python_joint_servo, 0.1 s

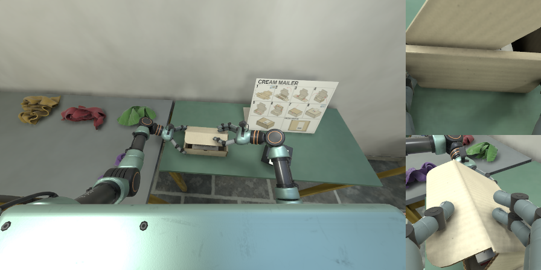R joints -5 11 110 75 -74 29, 463 -74 174, 32 89 -33, 92 -37 -11, 45, tips 0 -32 145, 12 31 146, -12 30 146. L joints 24 6 54 67 -92 -14, 515 91 34, -7 -88 -47, -100 8 0, 126, tips 0 85 140, 12 -75 145, -12 -75 146. Torso joints 766. Base. Head 0 58. Camera 122 0 713, 53 0 -85, 0 -100 0
right.servo_j([-0.081, 0.186, 1.921, 1.312, -1.290, 0.510])
right.gripper.move(0.045)
right.move_thumb(0.000, -0.032, 0.145)
right.move_index(0.012, 0.031, 0.146)
right.move_middle(-0.012, 0.030, 0.146)
left.servo_j([0.419, 0.113, 0.947, 1.171, -1.604, -0.245])
left.gripper.move(0.126)
left.move_thumb(0.000, 0.085, 0.140)
left.move_index(0.012, -0.075, 0.145)
left.move_middle(-0.012, -0.075, 0.146)
torso.move(0.766)
base.move(0.000, 0.000, 0.000)
head.move(-0.002, 1.014)

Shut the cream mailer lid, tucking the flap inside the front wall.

right.servo_j([-0.094, 0.184, 1.910, 1.315, -1.282, 0.326])
right.gripper.move(0.046)
right.move_thumb(0.000, -0.033, 0.145)
left.servo_j([0.418, 0.112, 0.950, 1.170, -1.602, -0.241])
left.move_thumb(0.000, 0.057, 0.150)
left.move_index(0.012, -0.058, 0.151)
left.move_middle(-0.012, -0.046, 0.153)
